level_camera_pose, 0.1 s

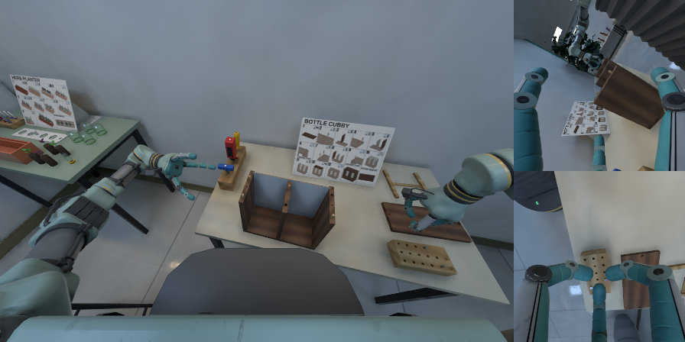R 487 503 230, -1 100 0, 74 1 67, 19, tips 0 -18 132, 15 9 132, -15 9 132. L -195 446 375, 94 0 -33, -29 50 -81, 142, tips 0 82 146, 71 -41 146, -71 -41 147. Base. Head 0 49. Camera 728, 0 75 66, 100 0 0
R622626308499600500574501567019t500500500i500500500m500500500 L451612344594500467471550419142t500500500i500500500m500500500 B500500500 E500500

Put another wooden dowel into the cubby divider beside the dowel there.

R634631304500600499579500562019t500500499i499500500
